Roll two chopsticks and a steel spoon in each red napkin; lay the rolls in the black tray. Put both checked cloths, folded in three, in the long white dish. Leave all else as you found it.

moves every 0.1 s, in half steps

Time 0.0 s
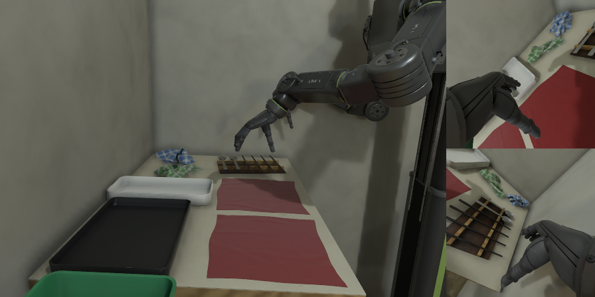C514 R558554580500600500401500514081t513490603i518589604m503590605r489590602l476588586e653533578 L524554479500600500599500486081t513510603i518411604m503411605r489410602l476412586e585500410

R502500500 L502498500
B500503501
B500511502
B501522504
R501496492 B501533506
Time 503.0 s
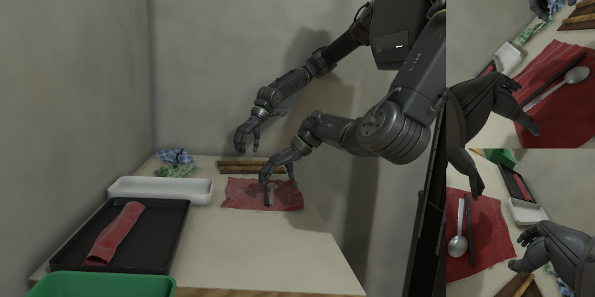C514 R523566519500600500419501441037t513514605i518564605m503564605r489565602l477566592e595491575 L542579473498600502600502491073t513505604i517420607m503419605r490418602l476422590e578526395

R529506490500516500500 L511500489t500492500m500512500r500512500l500509501
R540510487500520500500 L514498486502500498500t500495499i500506499m500512500r500512500
R546514486500522500500 L516500484t500496498i500509499m500507500r500507500l500505500
R550516486500524500500 L518500482t500492499i500510499m500505500r500505500l500504500
R548518484500526500500 L518502482t500498500i500499500m500501500r500503500
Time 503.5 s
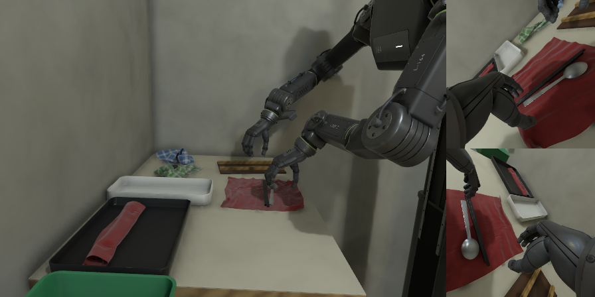C514 R531568516501600500412501453037t513514605i518564605m503564605r489565602l477566592e601494575 L544579470499600503600501491048t513493604i517433605m503433605r490433602l476431592e580526392

R548520484498528500500 L518502482t500491500i500502500m500505500
R546522484498528502500 L518502484502502500500t500496500i500503500m500502500
R546522484498526502500 L520504484t500495500
R547522482500526502500 L520506484t500495500m500501500
R547524482500526500500 L520506486500500498500t500487498i500505499m500503499
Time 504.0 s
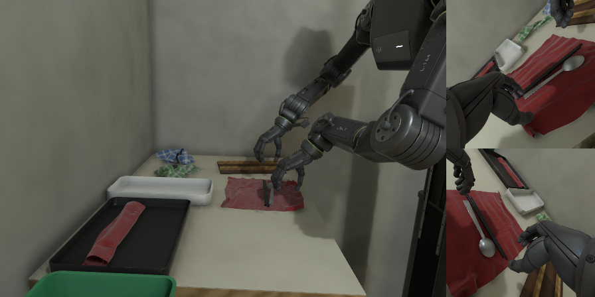C514 R541573513500600499404500472037t513514605i518564605m503564605r489565602l477566592e609500573 L548580467499600503599501490038t513486604i517436605m503436605r490435602l477434592e582526388

R547526482500526500500 L522508489t500499500i501500500m500499500
R545528481498526500500 L519512492m500499500
R543530481498526502500 L519514494
R543534481500526502500 L514516498i500499500
R541536481500526502500 L514518500
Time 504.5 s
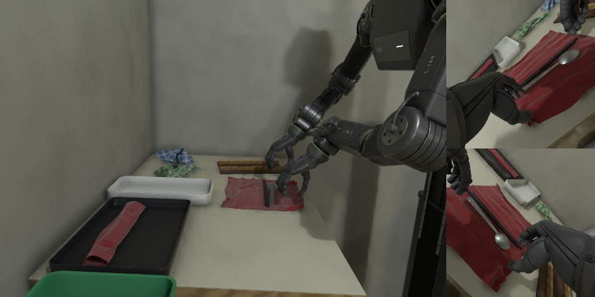C514 R550579510499600497400499491037t513514605i518564605m503564605r489565602l477566592e617507568 L552582466500600503600500490036t513485604i518436605m503436605r490435602l477434592e585527387

R536534482500524502500 L510518501
R532530482498522500500 L508516501
R526524485500516500500 L506512499
R520518488500512500500 L504508500
hold
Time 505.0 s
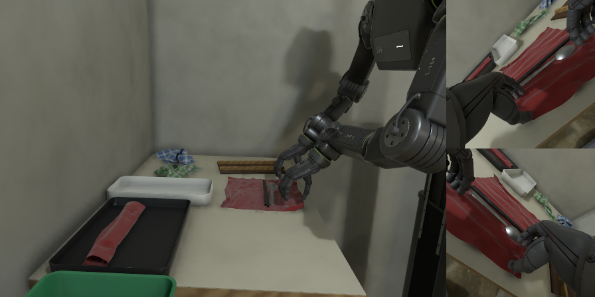C514 R556585507499600497400499506037t513514605i518564605m503564605r489565602l477566592e624513562 L553586466500600503600500490036t513485604i518436605m503436605r490435602l477434592e586528388

hold
L502500498
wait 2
R502502498 L502504498
R502508498 L502508498e494498499
R504512499 L504512500
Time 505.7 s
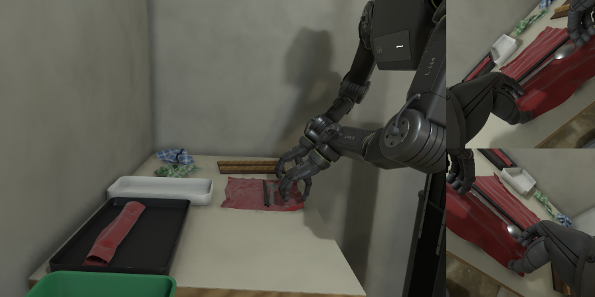C514 R556587506498600497400499507037t513514605i518564605m503564605r489565602l477566592e624514561 L553587466500600503600500490036t513485604i518436605m503436605r490435602l477434592e586528388

R504514499 L504512500502502500500
R502512498 L504512500
R502510498 L502512498
hold
hold
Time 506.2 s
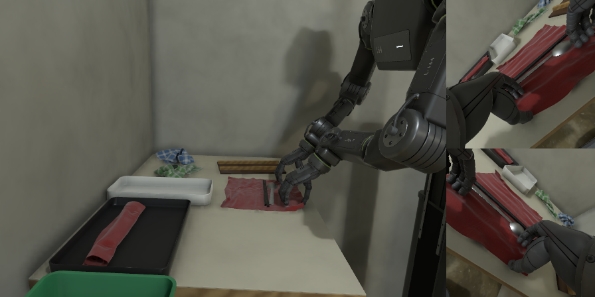C514 R557589506498600497400499507037t513514605i518564605m503564605r489565602l477566592e625515560 L553589467500600504599500489036t513485604i518436605m503436605r490435602l477434592e586528388

R502500500
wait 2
R502500498 L502500498
R502502498 L502502498
R502504498
R502506498 L502502498
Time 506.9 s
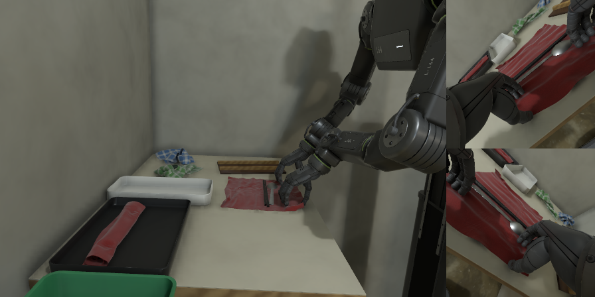C514 R557590506498600497400499507037t512514605i518564605m503564605r489565602l477566592e625515560 L553590466500600504599500489036t513485604i518436605m503436605r490435602l477434592e586528388

hold
L502502500
L500504500
Rt501500500 Lm500499500
R502502498 Lt500501500
Lm501499501
hold
